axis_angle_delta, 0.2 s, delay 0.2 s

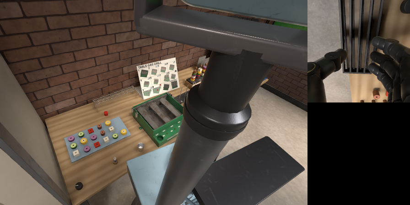R 464 -542 120, 0 0 -100, 99 12 0, 45, tips 0 -35 176, 30 32 178, 0 33 178, -30 33 179. Base. Camera -126 310 947, 63 -37 -68, -43 -90 9

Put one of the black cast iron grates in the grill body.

position: 0.1 -0.1 -3.7; rotation: -0.20 0.01 0.98 0.1; gripper: 4.5; thumb: 0.0 0.0 0.0; index: 0.0 0.0 0.0; middle: 0.0 0.0 0.0; ring: 0.0 0.0 0.0
base: 0.0 0.0 0.0
